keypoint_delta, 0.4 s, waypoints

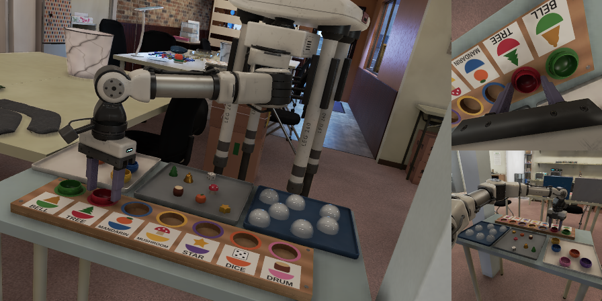R -194 369 709, 0 100 0, -89 0 46, 56. Base. Camera 411, 6 32 95, 98 -17 0

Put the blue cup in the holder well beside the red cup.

R502472562499500499499500499 B500500500
